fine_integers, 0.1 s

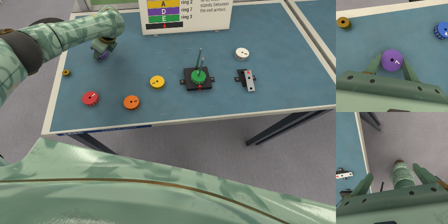R 340 -423 187, 0 0 -100, -84 -54 0, 110. L 590 422 21, 10 56 -82, 99 -17 0, 56. Base. Head 12 64. Camera 123 13 543, 42 9 -90, 22 -98 0
33979,-42265,18650,27535,-15059,7,11000,59013,42210,2118,-20443,-17317,-6414,5607,0,0,0,2174,11212

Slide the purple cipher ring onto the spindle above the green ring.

33988,-42277,18646,27536,-15059,8,11000,58844,40182,4229,-20784,-17061,-6497,4609,25,8,2,2174,11212
